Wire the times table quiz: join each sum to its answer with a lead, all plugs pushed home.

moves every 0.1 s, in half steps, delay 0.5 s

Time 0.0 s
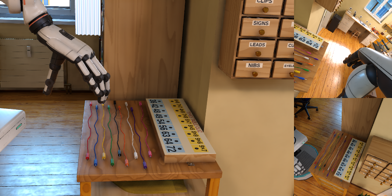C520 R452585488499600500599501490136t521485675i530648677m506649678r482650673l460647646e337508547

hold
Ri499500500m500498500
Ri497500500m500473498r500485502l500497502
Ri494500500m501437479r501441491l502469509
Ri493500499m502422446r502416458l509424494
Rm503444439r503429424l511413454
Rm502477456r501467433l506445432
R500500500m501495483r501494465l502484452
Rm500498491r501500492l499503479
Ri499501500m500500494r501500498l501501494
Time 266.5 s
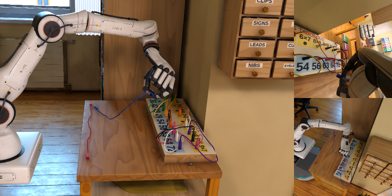C520 R511620582469584456583501444000t524554654i526579656m510564589r486561580l469559572e411554574

R557502575490460497500
R557514577492466498500
R554530570495472497500
R544558555497482497500
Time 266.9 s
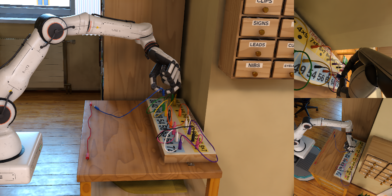C520 R524620598490575435599501486000t524554654i526579656m510564589r486561580l469559572e413558582

R528582534
R518590519
R508582510
R501564502
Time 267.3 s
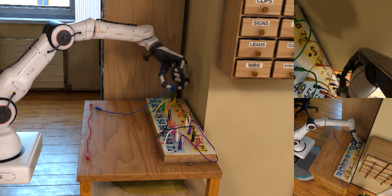C520 R536622613505570429600501509000t524554654i526579656m510564589r486561580l469559572e417564588

R498546499
R499518498
R498504499t502509496i502490495
Rt502510496m500500501r500500501
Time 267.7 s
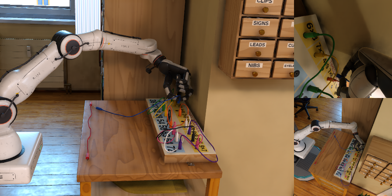C520 R542639620509569428599501513000t524554654i526579656m510564589r486561580l469559572e423574594

hold
Rt502511495i502488494l500500501
hold
Rt503513494i503487493r500500499
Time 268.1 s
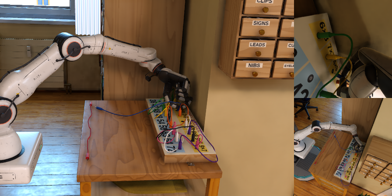C520 R542647621510569429599500514000t524554654i526579656m510564589r486561580l469559572e424576595

R501498498
R502494501
R501494504m500500499l501500499
R498496508t502511495i501488494
R496500507t501507497i500492496m500500498r499501499
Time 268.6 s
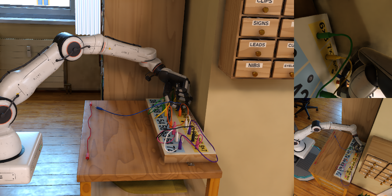C520 R542647621510570429599500514000t523554654i526579656m510564590r486561581l469559573e424576595

R497502505t501506498i500494497
R497504503
R497508505t502507497i501493496
R494506509t502506498i501494497m500500502r500499501l501500501
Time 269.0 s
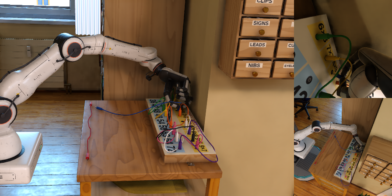C520 R543647621510570429599500514000t524554654i528579656m510564590r486561580l469559573e425577595

R496496509i501493497m500500503
R495496513t502507497i501492496
R494496517
R495498519m500500499
